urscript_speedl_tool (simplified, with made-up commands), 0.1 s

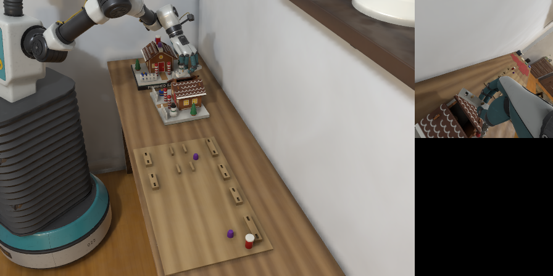R -51 761 1468, 2 100 -1, 67 -2 -74, 14, tips 15 33 123, 23 62 125, 6 62 124, -10 43 55, -22 42 51. Base. Camera 955, 2 60 80, 100 -3 0

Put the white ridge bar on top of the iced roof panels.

speedl(in_tool([0.003, -0.002, 0.001, 0.00, 0.00, 0.00]), a=5)
rq_move(255)
set_thumb([0.000, 0.000, 0.000])
set_index([0.000, 0.000, 0.000])
set_middle([0.000, 0.000, 0.000])
set_ring([0.000, 0.000, 0.000])
set_little([0.000, 0.000, 0.000])
set_base([0.078, 0.102, 0.17])
